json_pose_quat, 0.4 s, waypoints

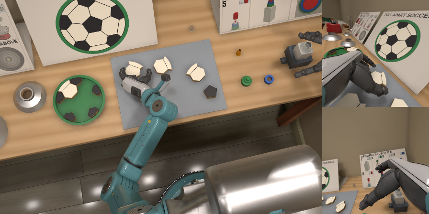R 437 -297 271, 36 72 -59, 92 -36 13, 96, tips 15 -12 123, 21 106 124, 4 106 125. L 571 178 55, 74 -21 -64, -27 -96 0, 48, tips 15 -4 125, 15 -90 126, 6 -43 74. Base. Camera 106 194 1352, 24 -5 -97, -22 -98 0
{"right": {"position": [0.437, -0.297, 0.271], "rotation": [0.204, -0.721, -0.527, -0.402], "gripper": 0.096, "thumb": [0.015, -0.012, 0.123], "index": [0.021, 0.106, 0.124], "middle": [0.004, 0.106, 0.125]}, "left": {"position": [0.571, 0.178, 0.055], "rotation": [0.058, 0.897, -0.125, 0.419], "gripper": 0.048, "thumb": [0.015, -0.004, 0.125], "index": [0.015, -0.090, 0.126], "middle": [0.006, -0.043, 0.074]}, "base": [0.000, 0.000, 0.000]}

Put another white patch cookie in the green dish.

{"right": {"rotation": [0.204, -0.720, -0.527, -0.402]}, "left": {"position": [0.574, 0.076, 0.045], "rotation": [0.009, 0.910, -0.021, 0.415], "gripper": 0.049, "thumb": [0.015, -0.003, 0.125]}}
